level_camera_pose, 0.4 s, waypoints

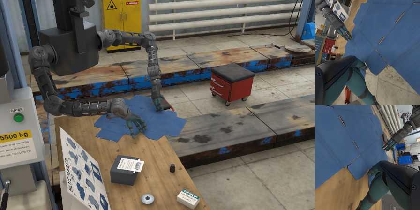R -106 1032 1435, 39 85 -35, 36 21 91, 96, tips 15 -12 123, 21 99 126, 4 106 125, -13 107 122. L 29 1036 1781, 47 88 9, 26 -24 93, 96, tips 15 12 123, 21 -101 126, 4 -106 125, -13 -107 122. Base. Camera 1879, 0 51 86, 100 -1 0
R474758609539585465536521591096t500500500i500500500m500500500r500500500 L507759695547588509526476593096t500500500i500500500m500500500r500500500 B500500500

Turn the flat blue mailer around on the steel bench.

R475759609539585463536522590096i500499500 L508759695547588510526476593096i500492497m501498500
